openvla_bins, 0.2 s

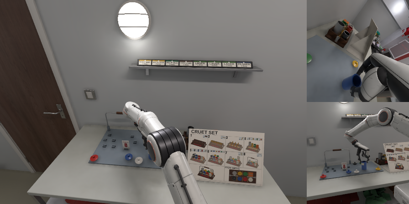R -9 299 850, -5 93 36, 96 15 -26, 27, tips 22 34 176, 21 100 178, 9 64 90, -14 59 80, -31 59 73. Base. Camera 785, 0 -87 -49

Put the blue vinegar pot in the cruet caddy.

128 126 127 128 128 128 22 128 128 128 128 128 128 128 128 128 128 128 128 128 128 128 128 128 128
